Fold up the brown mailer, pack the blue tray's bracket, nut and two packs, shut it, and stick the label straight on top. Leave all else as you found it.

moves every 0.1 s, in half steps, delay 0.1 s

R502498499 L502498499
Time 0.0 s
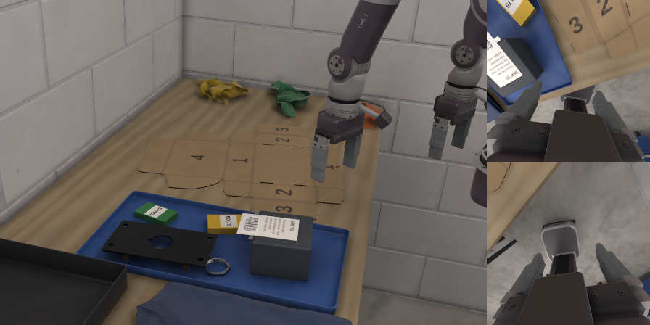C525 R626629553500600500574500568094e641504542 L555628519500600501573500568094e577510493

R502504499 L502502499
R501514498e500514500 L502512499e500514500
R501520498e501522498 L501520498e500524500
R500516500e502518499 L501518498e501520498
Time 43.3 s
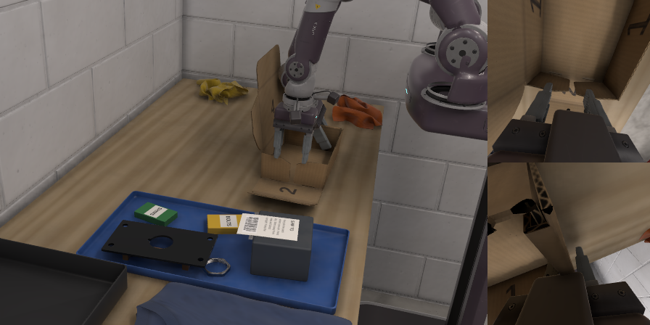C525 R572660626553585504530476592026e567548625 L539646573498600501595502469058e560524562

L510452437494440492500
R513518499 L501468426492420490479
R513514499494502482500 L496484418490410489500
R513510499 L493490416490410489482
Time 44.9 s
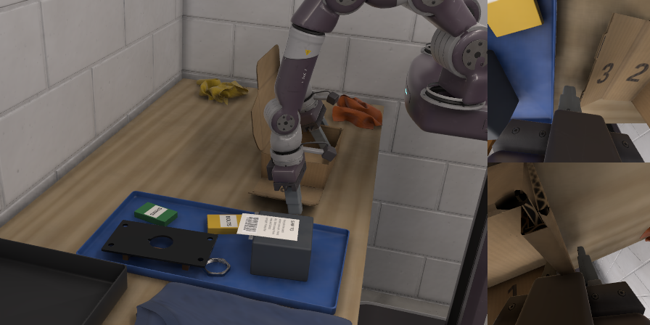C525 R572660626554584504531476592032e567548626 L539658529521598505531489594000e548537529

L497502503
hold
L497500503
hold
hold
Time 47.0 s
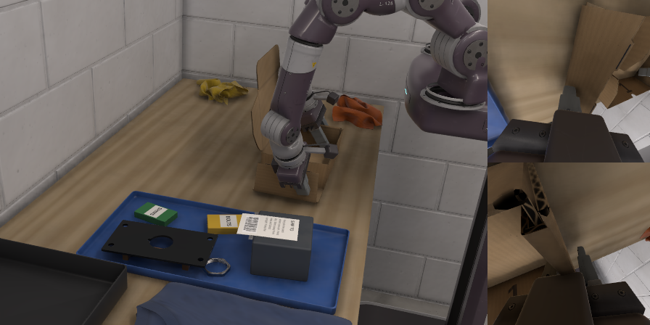C525 R572660626554584504531476592032e567548626 L545654548532585541525450583000e548540527

L510452534469500508500
L508460533469500508524
L510466542471500509500
L513470553473500509537
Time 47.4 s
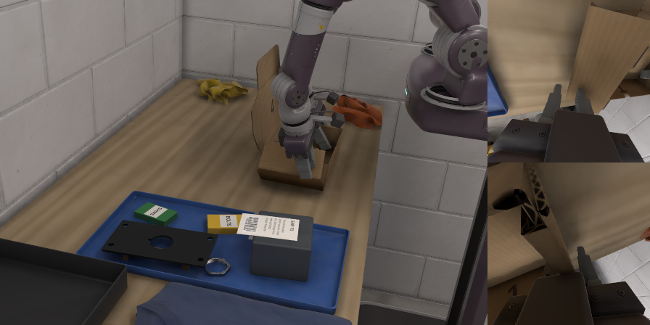C525 R572660626554584504531476592032e567548626 L547645555527593523527469591035e554526540

L518484567
L519500569
L515506547
hold
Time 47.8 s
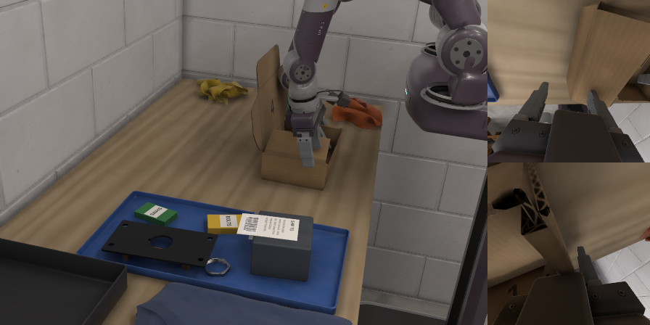C525 R572660626554584504531476592032e567548625 L551641567523597511528482594072e559520554

hold
hold
hold
L504512516502502499500
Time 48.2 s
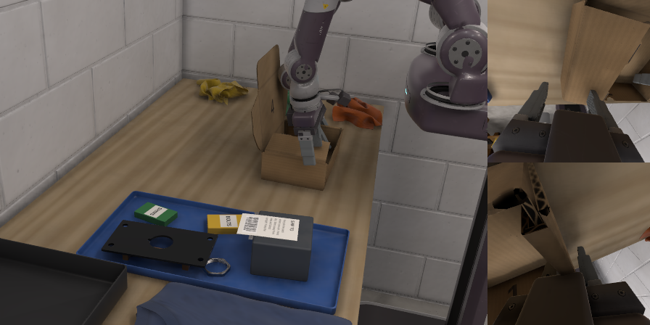C525 R572660626554584504531476592032e567548626 L551641569523596512528481594072e559521555

L507522529503502497500
L507526529490502497503
L505524520475502500493
L504522509468502498500
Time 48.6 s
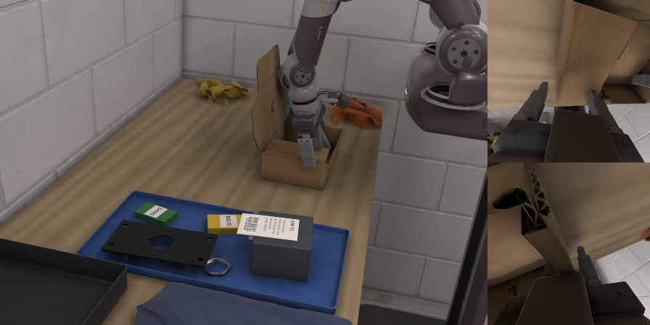C525 R572660626554584504531476592032e567548626 L553645573525596510529482594075e558524559

L502522501466500495500
L500524494467500493500
L499524489468500490493
L498522485469498484500
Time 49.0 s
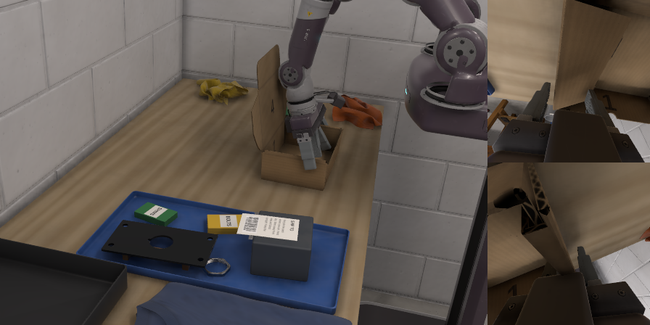C525 R572660626553584504531476592032e567548625 L553650574528595488529504595065e557530570

L499520481472496480493
L501520480474494479500
L500520477476494479486
L497516479485496486500
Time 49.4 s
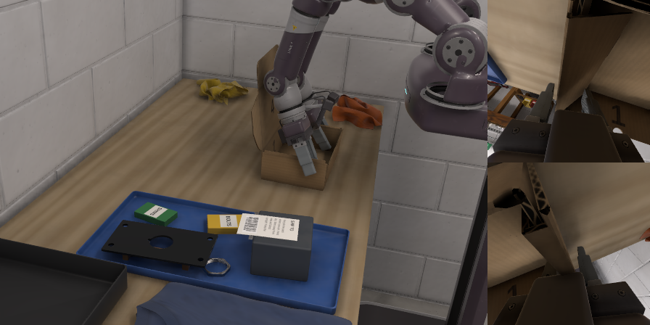C525 R572660626553584504531476592032e567548625 L553654570541586470529519594051e553541574

L499512479495500495488
L500510484
L504502486498500499490
L504500491498500499492
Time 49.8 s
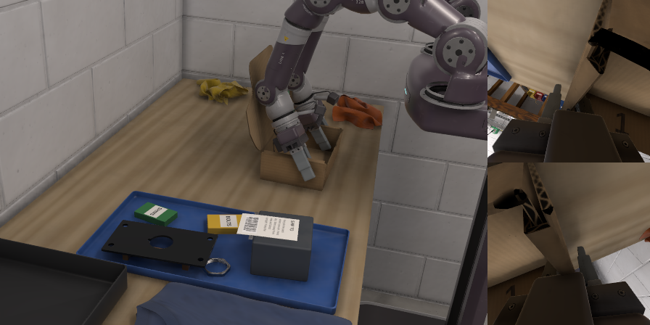C525 R572660626553584505531476592032e567548625 L552656568547582466529522593028e550547573

hold
hold
L504500493496500499497
hold
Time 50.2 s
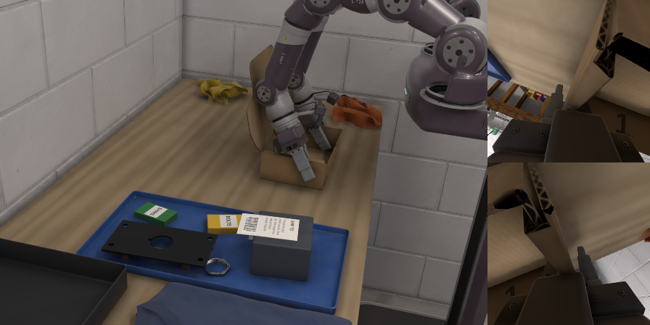C525 R572660626553584505531476592032e567548625 L552656568546582466529522593022e550547573

hold
hold
hold
hold
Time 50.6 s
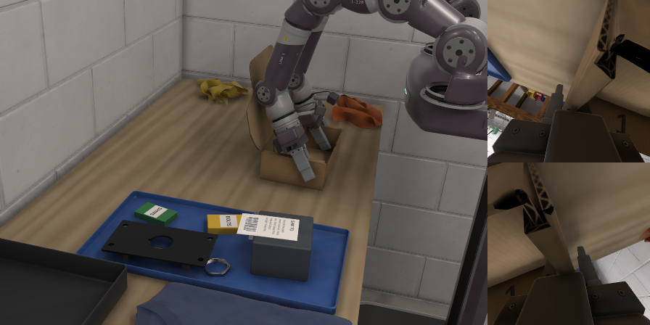C525 R572660626553584505530476592032e567548625 L552656568546582466528523593022e550547573

hold
hold
L504502493
L504508493
